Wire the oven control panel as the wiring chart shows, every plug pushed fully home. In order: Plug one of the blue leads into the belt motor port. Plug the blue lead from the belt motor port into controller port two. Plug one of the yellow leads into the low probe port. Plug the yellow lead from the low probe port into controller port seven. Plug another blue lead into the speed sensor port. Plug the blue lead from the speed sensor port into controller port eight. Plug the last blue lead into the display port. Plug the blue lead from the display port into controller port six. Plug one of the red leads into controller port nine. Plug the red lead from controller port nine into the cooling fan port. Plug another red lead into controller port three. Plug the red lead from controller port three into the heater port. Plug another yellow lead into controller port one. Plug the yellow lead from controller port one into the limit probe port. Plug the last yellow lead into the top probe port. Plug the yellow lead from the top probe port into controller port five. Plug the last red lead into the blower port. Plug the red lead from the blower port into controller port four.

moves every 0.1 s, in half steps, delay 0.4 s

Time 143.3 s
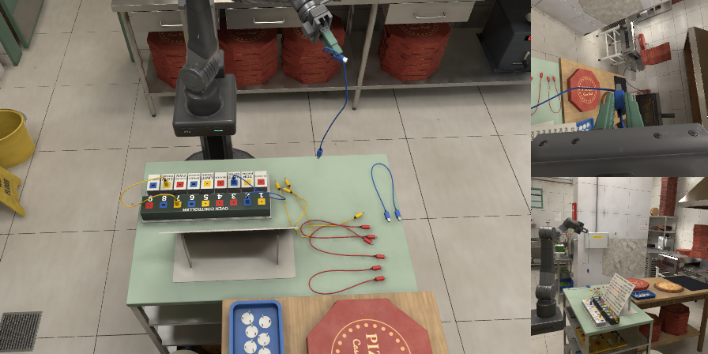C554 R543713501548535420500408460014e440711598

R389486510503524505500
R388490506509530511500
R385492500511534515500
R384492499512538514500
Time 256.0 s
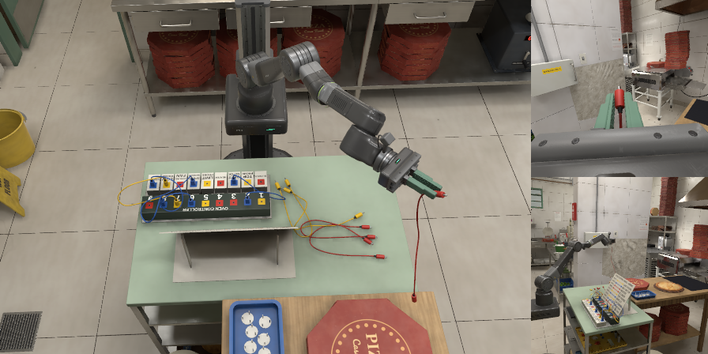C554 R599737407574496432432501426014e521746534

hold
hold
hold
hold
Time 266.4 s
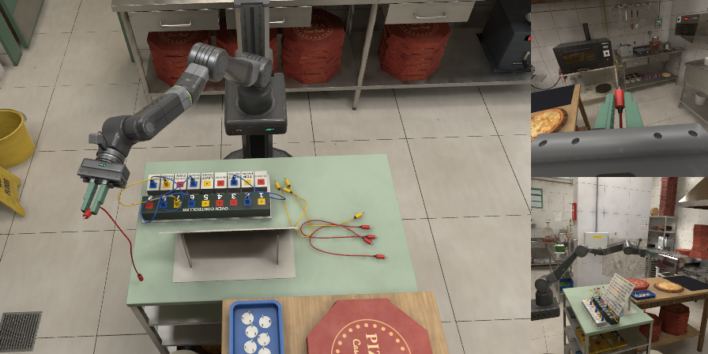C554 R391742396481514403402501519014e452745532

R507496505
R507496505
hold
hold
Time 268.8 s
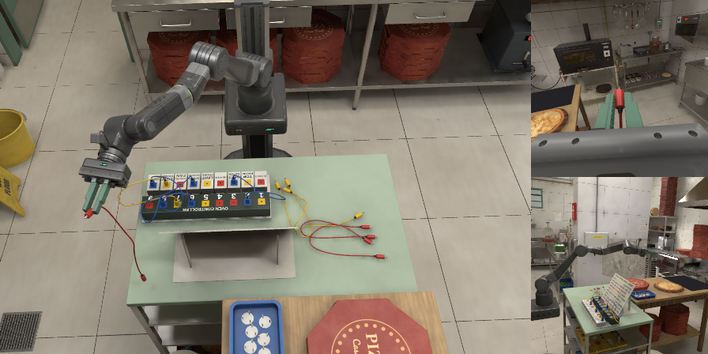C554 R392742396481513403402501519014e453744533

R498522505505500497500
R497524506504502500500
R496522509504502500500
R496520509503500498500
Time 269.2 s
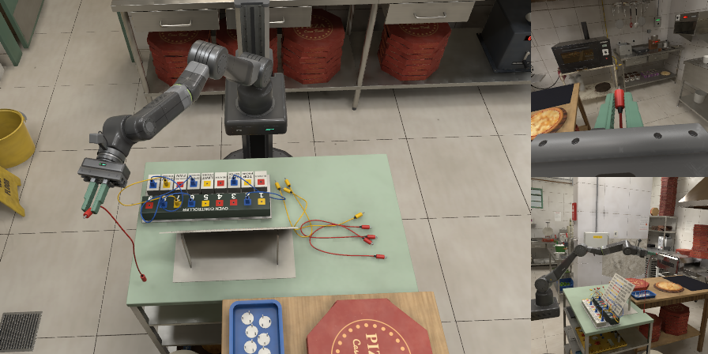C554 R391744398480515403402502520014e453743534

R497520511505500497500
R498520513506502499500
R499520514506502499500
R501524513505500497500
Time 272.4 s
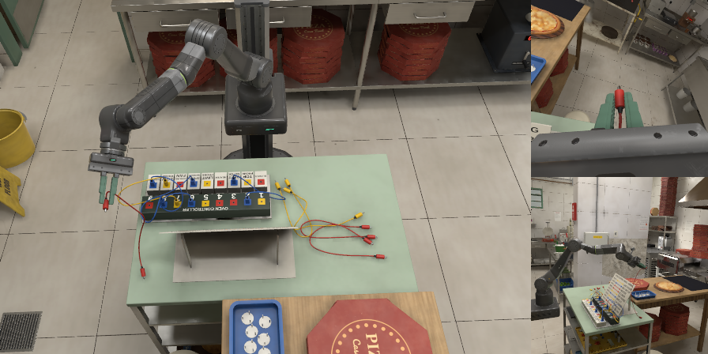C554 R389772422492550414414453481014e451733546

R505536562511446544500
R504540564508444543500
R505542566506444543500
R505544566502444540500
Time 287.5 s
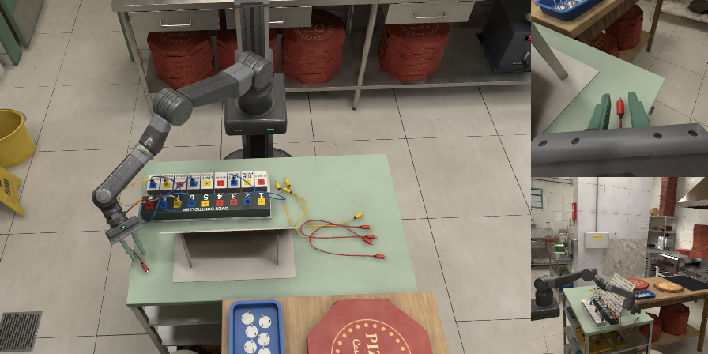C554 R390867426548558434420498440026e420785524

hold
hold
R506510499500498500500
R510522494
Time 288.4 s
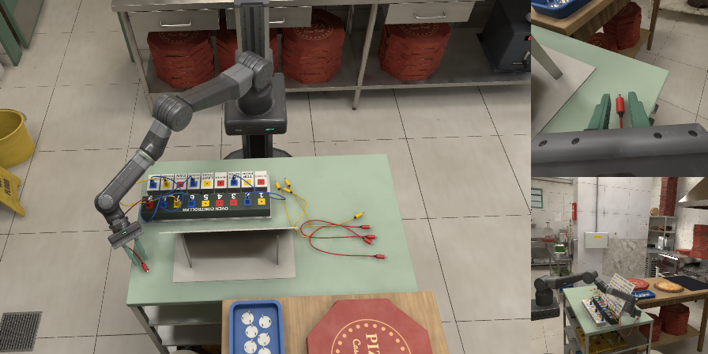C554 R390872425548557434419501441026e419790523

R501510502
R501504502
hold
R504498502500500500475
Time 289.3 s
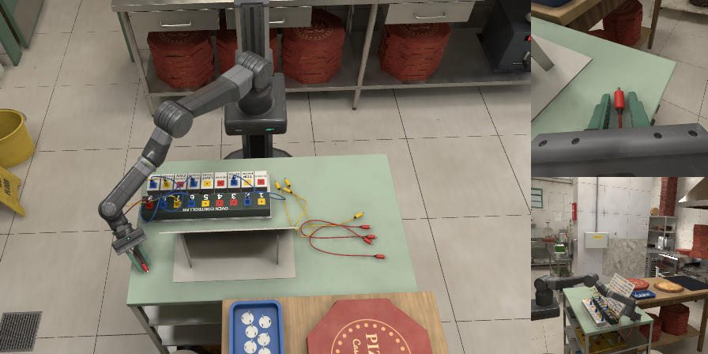C554 R391880424549557434419500441026e419797521

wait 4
R501496502
hold
hold
R502496503
hold
R501494502499498503500
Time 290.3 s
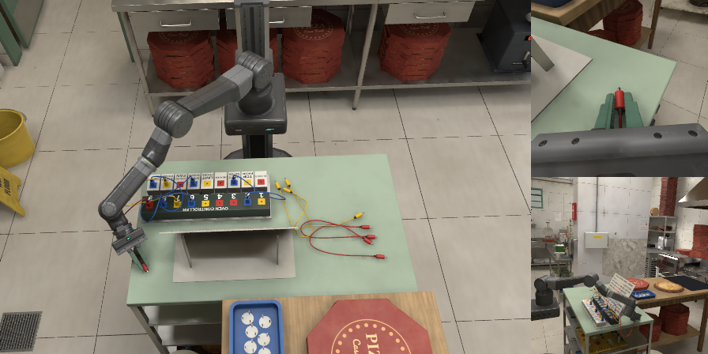C554 R391880424549557434419500441014e419797521

R501474502499496507500
R499450503496492514500
R499428503493484525500
R498418504492478534500
R497404506490474543500
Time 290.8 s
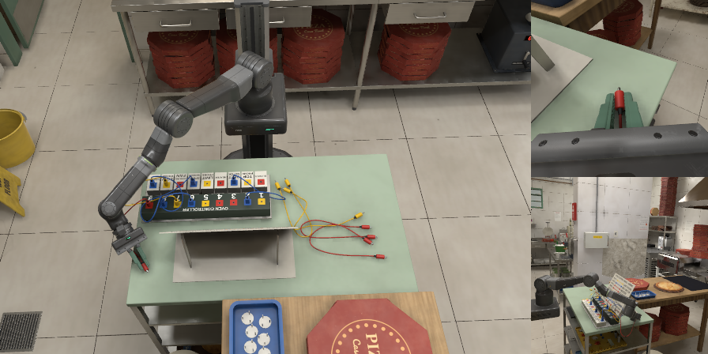C554 R391880424549557434420500440014e419796521

R496394509487470546500
R497384515486466552500
R501378522485462555500
R506376536485460555500
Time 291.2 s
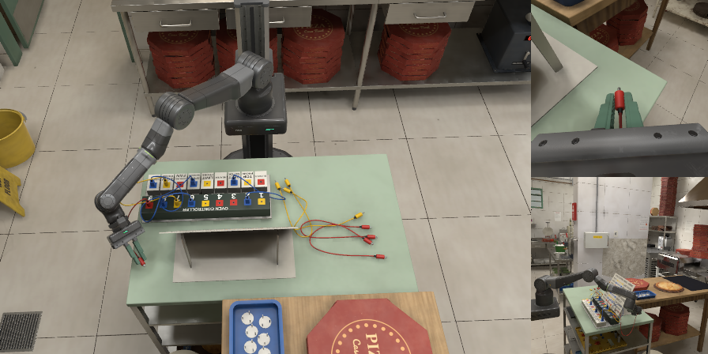C554 R391867425545563437428484433014e422785523

R511382549484460553500
R520394564485460550500
R529406580488460548500
R538424596489458545500
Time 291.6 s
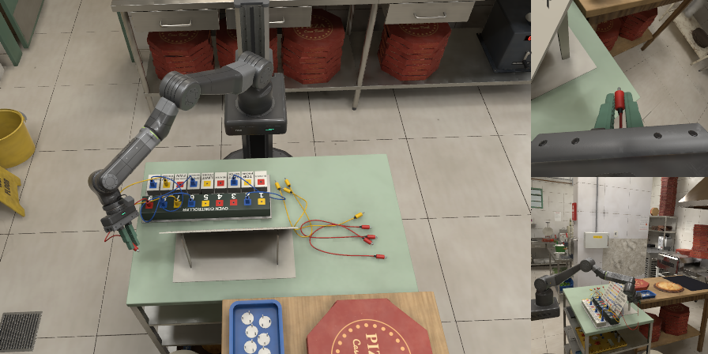C554 R390843427535572440458454421014e429766528

R542442607491458544500
R546464614490456543500
R548480618490456543500
R546498619490458540500
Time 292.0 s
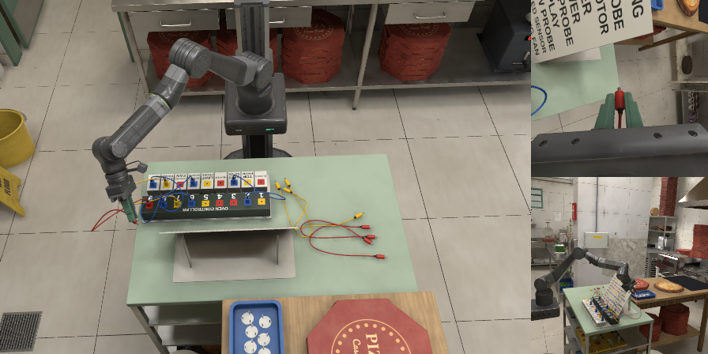C554 R394820440524577440503438422014e440743541

R545512620490458540500
R541534617490458540500
R535552611492460539500
R527574600496462537500
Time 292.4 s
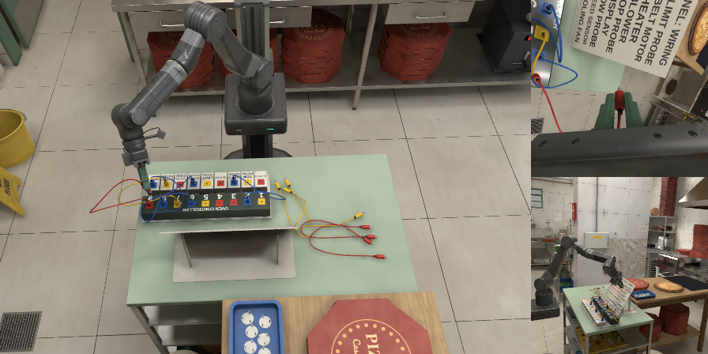C554 R403811464518579441547440435014e452725560

R519590586498462538500
R511600565499464535500
R505602550501466534500
R499600535503470533500
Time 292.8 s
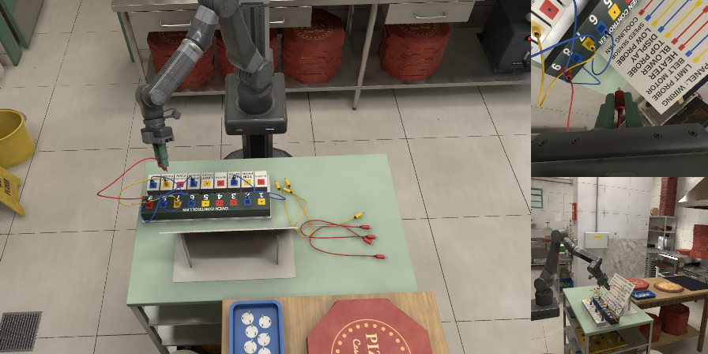C554 R412818488512579440580456459014e461717576

R499592526505474529500
R498582517505476525500
R500572512505478520500
R501560506505484513500
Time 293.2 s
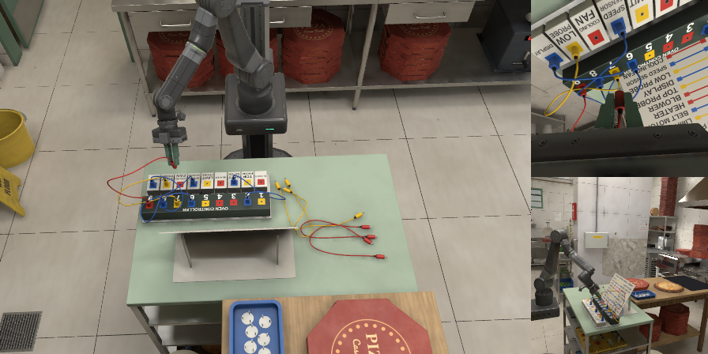C554 R414841504507581442597482486014e455719572

R502548503506492506500
R502528503
hold
hold
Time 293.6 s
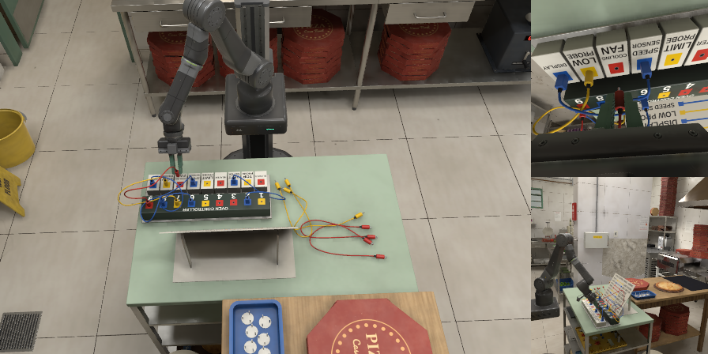C554 R414857507502584445600498501014e448724565

hold
hold
hold
hold
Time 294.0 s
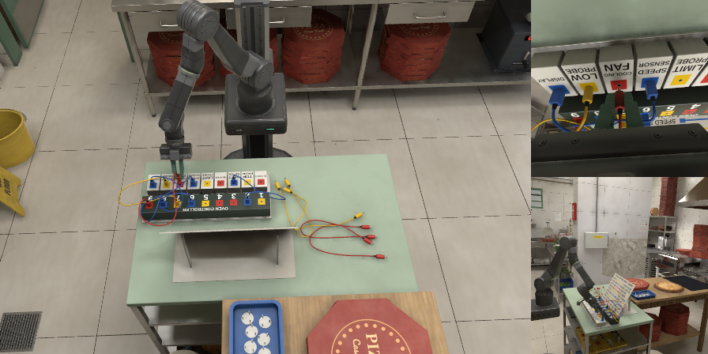C554 R414864508502585448600500504014e444728561

hold
hold
hold
hold
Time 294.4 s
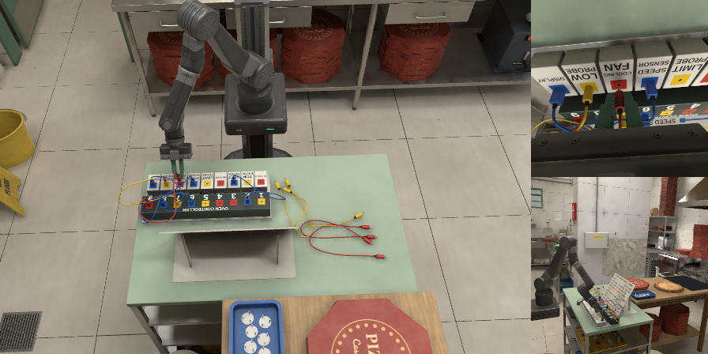C554 R414864508502585447600500504014e444728561

R502500499
R502502495
R503504494
R502506496
R502506499
R502506499
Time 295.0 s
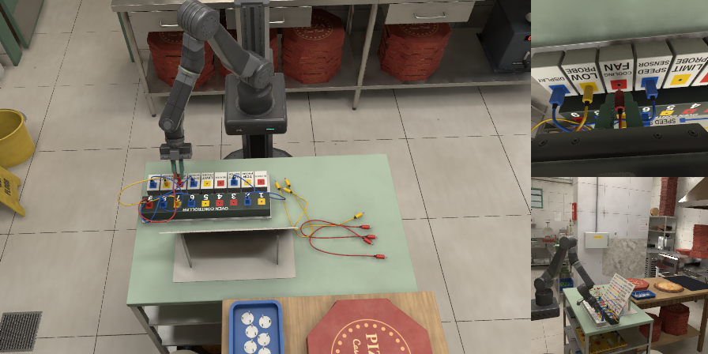C554 R414864507502585447600500504014e444728561

R503506501
R501508502
R502510503
R501512502
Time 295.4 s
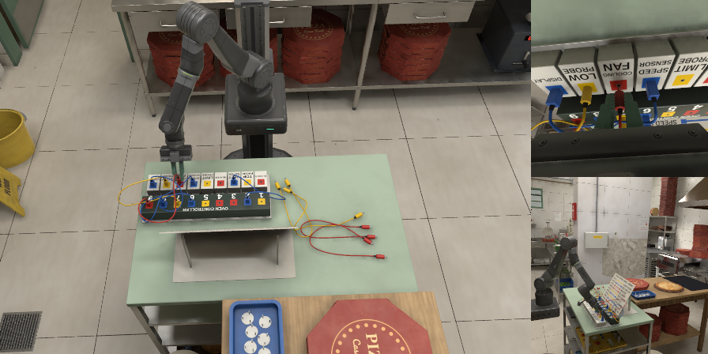C554 R414865506502585447600500504014e444729559

R501514502
R503516501
R503520501
R503522501
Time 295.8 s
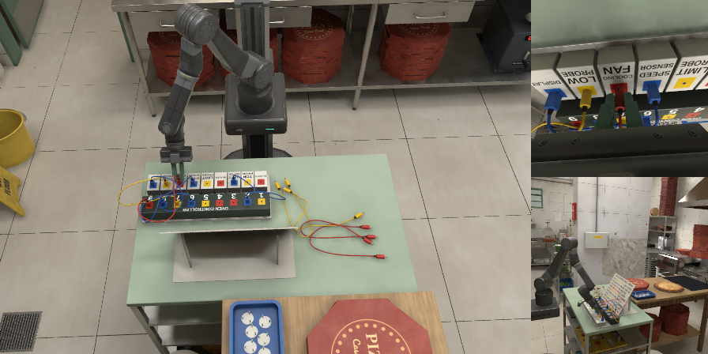C554 R414867506502585447600500504014e442730558

R502500499500500500500
R503500501503500501500
hold
hold
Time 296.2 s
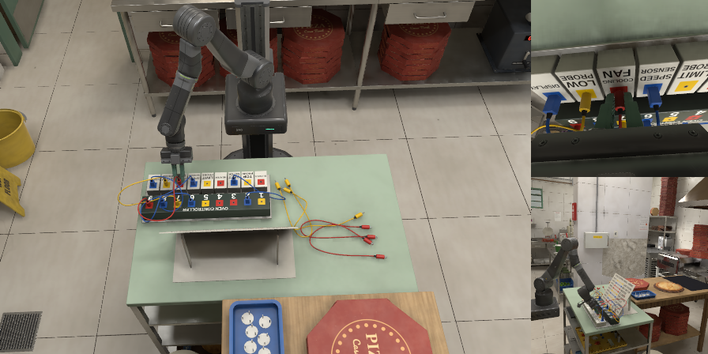C554 R414869506502585447600500504014e441731557

hold
hold
R501500502500500500511
R501500502502500499500
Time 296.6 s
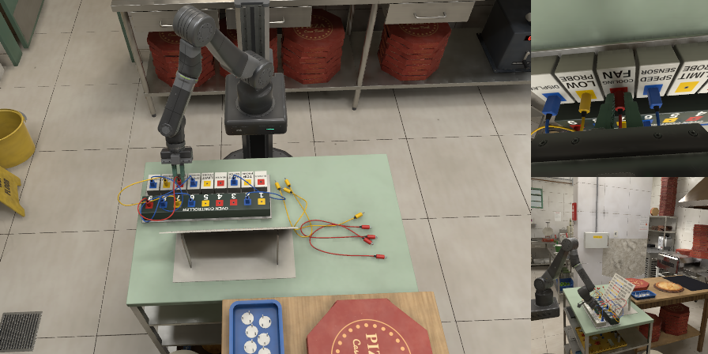C554 R414869506502585447600500504014e441731557

hold
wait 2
R502484508499500503500
R501460518496502505500
R500436525492504507500
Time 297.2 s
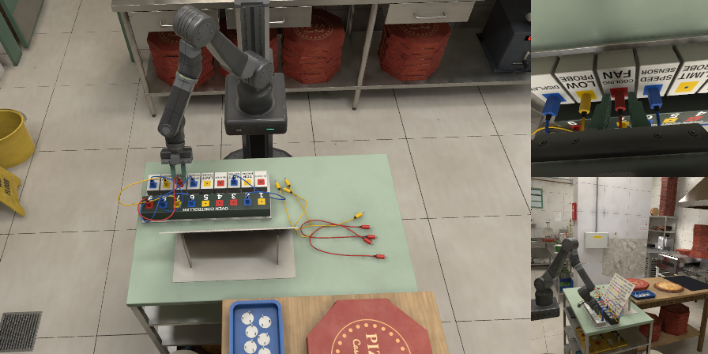C554 R414869506502585448600500504025e441731557

R499420526489504509500
R496402521485504513500
R494386515482504517500
R497374506479502519500
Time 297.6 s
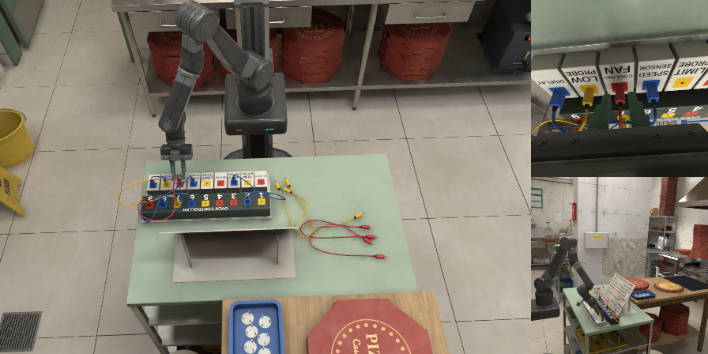C554 R414863508500584446600502503025e444728560

R499366498477500520500
R505362488475498521500
R516362479474498519500
R539374471474498510500
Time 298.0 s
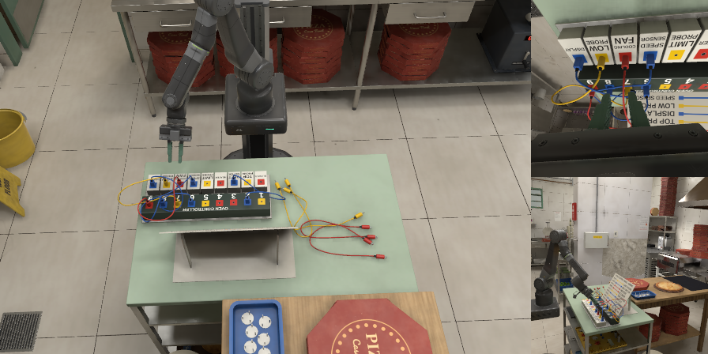C554 R413841512490577437599513499025e457717577

R566388463474498499500
R593414454476496486500
R614446449481492474500
R627476449489490465500
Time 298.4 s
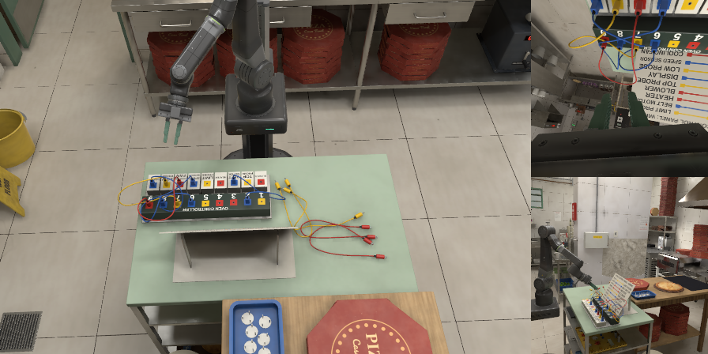C554 R414812509480562424596526496025e475711596

R633498450496490461500
R635512454502490455500
R635524454507490452500
R633532455513492449500
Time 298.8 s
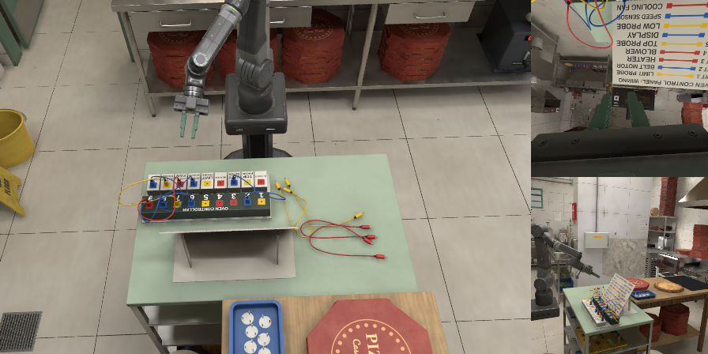C554 R435796499490551414599513496025e486710609

R631536456519494448500
R629540457523498448500
R627544456529500449500
R627548456533502449500
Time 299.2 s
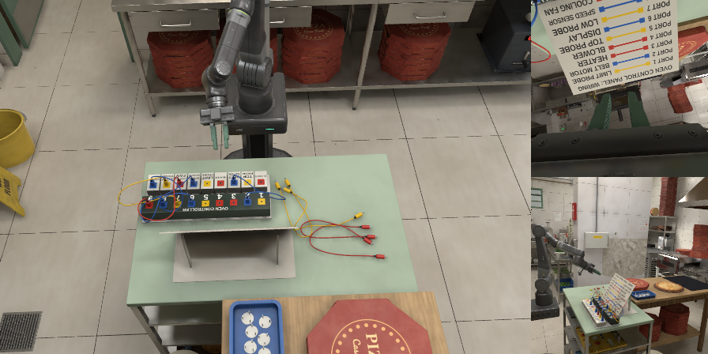C554 R464799489512552416598481502025e484710608

R625550457536506450500
R622554456540508452500
R621556457544510452500
R618556456548512455500
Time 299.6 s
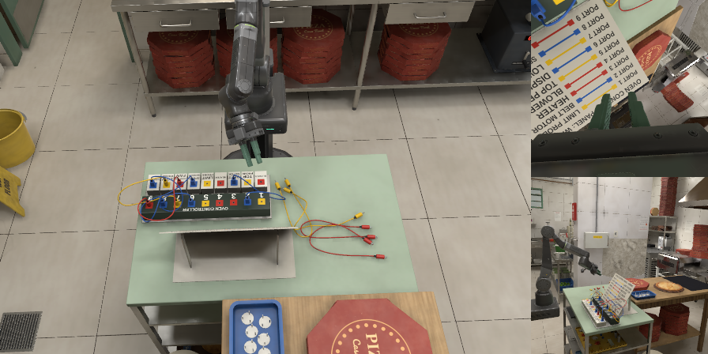C554 R491808479534558426584446496025e483711594

R616558457550514458500
R615560456552518462500
R614560454553520463500
R612562455555520467500
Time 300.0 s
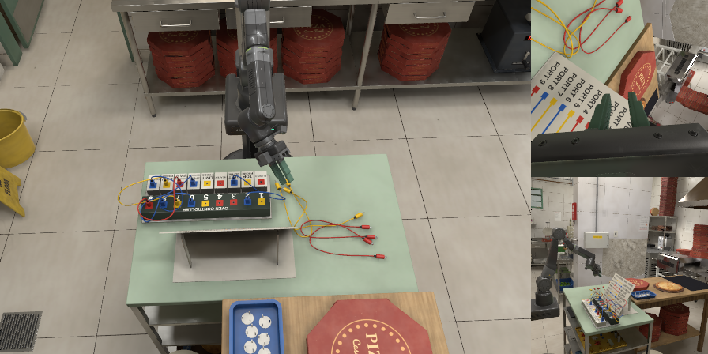C554 R517819469551563441559425471025e487715574

R610564454556522468500
R607566453558522472500
R605566454558522476500
R601568455557522479500
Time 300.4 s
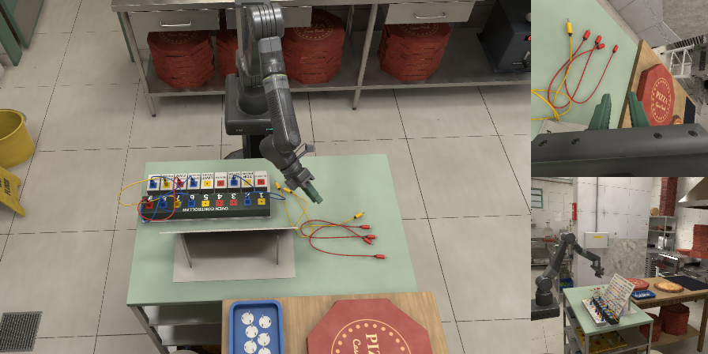C554 R542831459562566458532430436025e496724553

R597566457553522484500
R587564460548520487500
R578562463542518490500
R565558468534514495500
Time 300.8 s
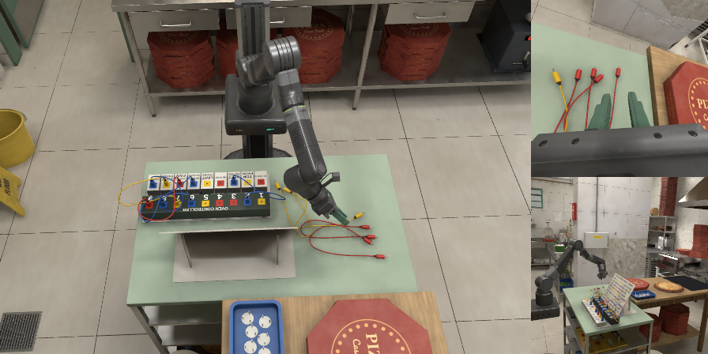C554 R565845448570568476508459409025e508740534

R553554472523510496500
R543548478512506498500
R530546483503502498500
R516532491
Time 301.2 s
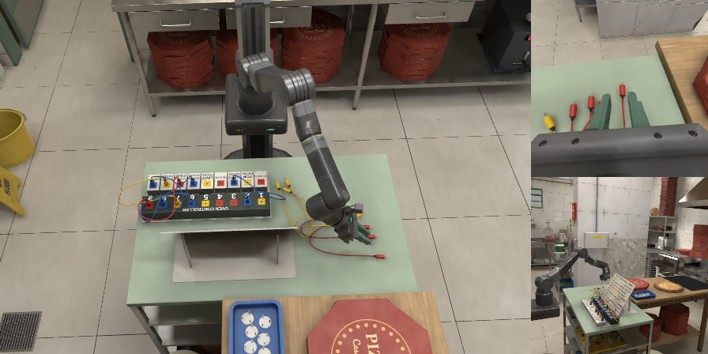C554 R584858439573567489492492401025e519760521

hold
hold
hold
R498498501
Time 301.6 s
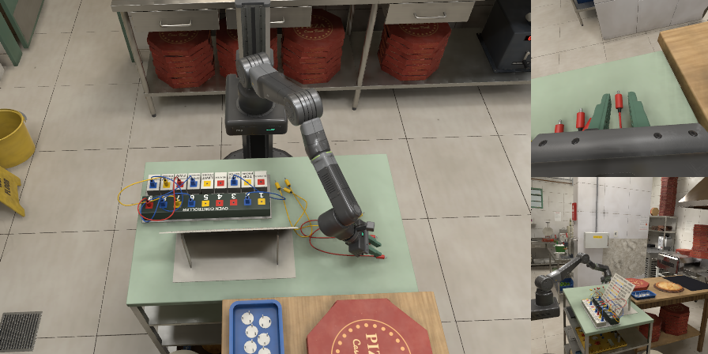C554 R592868435574567493489501401025e525775515

hold
hold
R496498500
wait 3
R505510504498498492500
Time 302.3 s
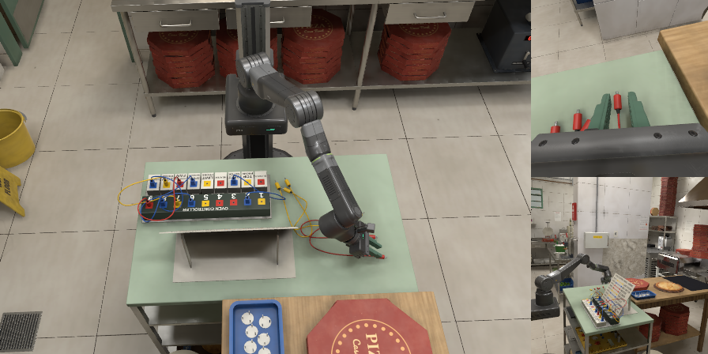C554 R593869434574567492489500401025e526777514

R511522507498498485500
R514530508498500485500
R511530507498500485500
R506530506
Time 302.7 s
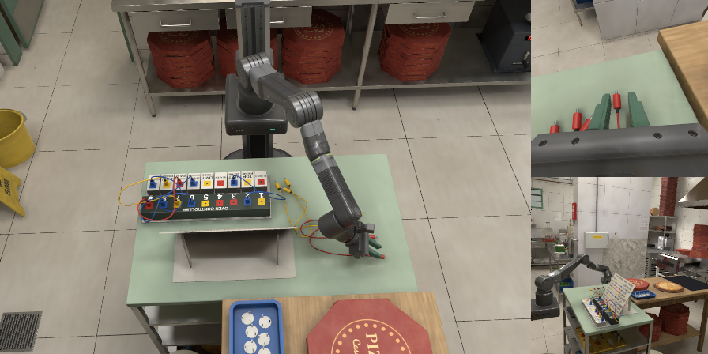C554 R592869434574567492489500401025e525777514

R501528502500500496500
R501518502
R498512504
hold
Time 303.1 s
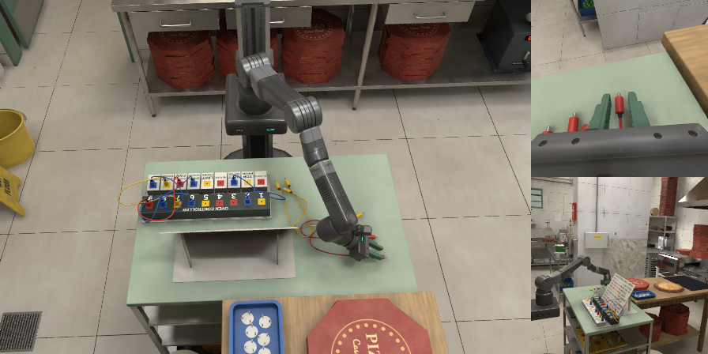C554 R595875436580559492490500401025e525783512

hold
hold
R498498501500500500475
hold
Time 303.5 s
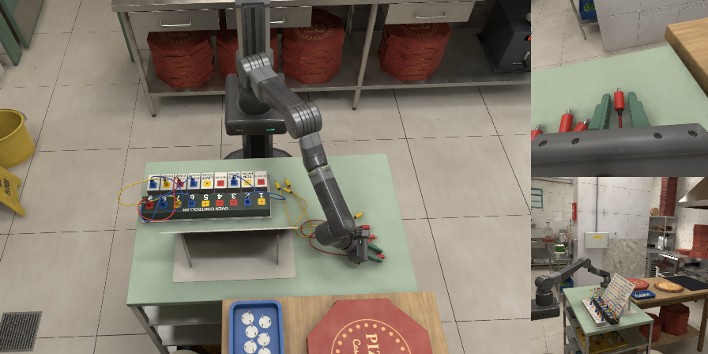C554 R596880436581557492490500401025e525786511

hold
hold
hold
hold
hold
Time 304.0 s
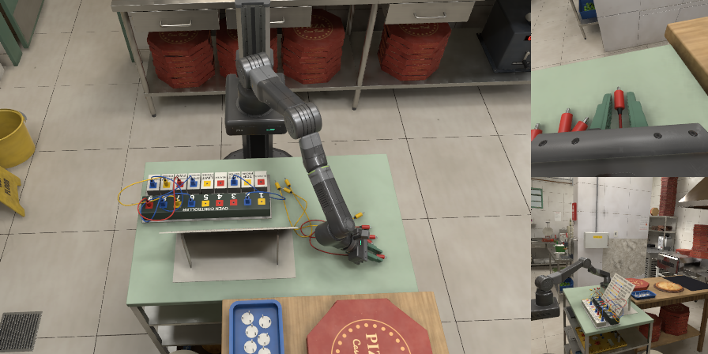C554 R596880436581557492490500401014e525787510

hold
R499482503497500499500
R499468503
R498456501497500499500
R498452501496500498500
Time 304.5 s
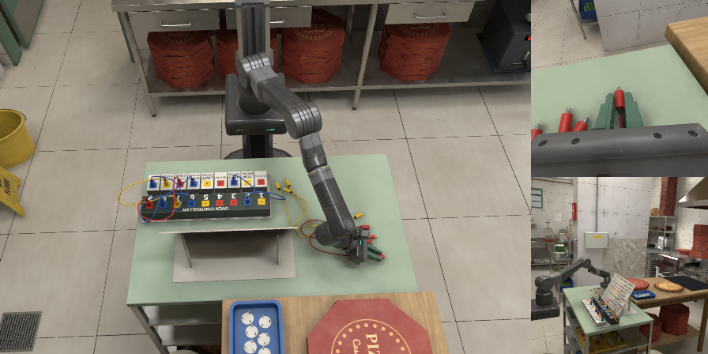C554 R596880436581558492490500401014e525787510

R498442501496500498500
R498434501496500498500
R498428501494498497500
R498426504494500497500
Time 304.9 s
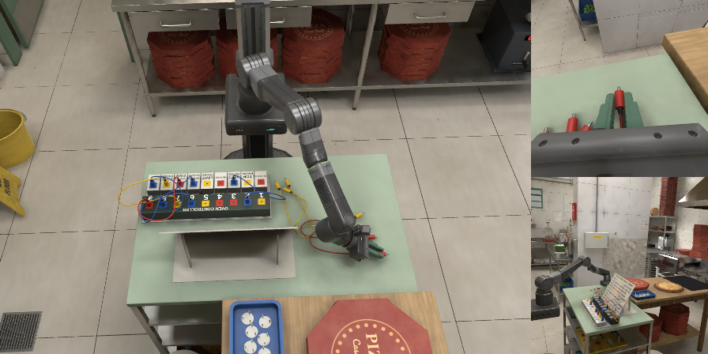C554 R596872436582557490490498401014e524781512

R496424505495500496500
R497424506496500498500
R496426505496500498500
R497424506495500496500
